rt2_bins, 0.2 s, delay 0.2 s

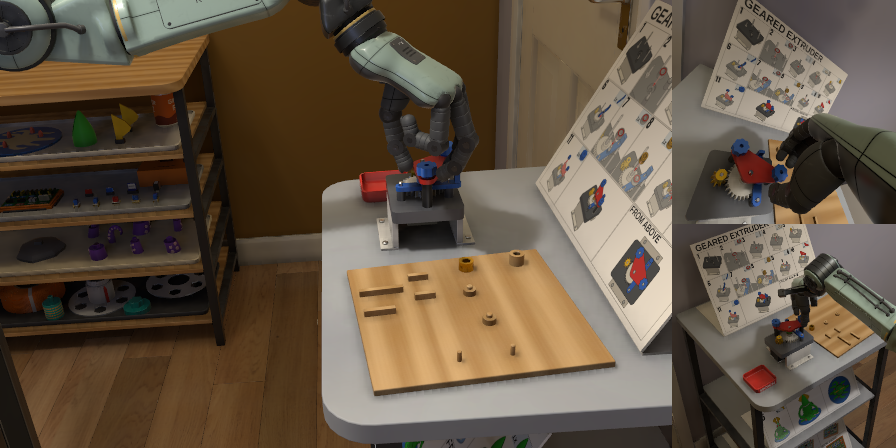R 520 -120 124, 0 0 -100, 74 -67 0, 34, tips 19 29 148, 30 83 150, 8 83 150, -13 48 80. Camera 193 -927 483, 22 86 -45, 96 -28 -7

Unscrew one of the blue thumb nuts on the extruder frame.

0 128 129 128 128 128 75 179 128 128 128 128 128 128 128 128 128 128 128 128
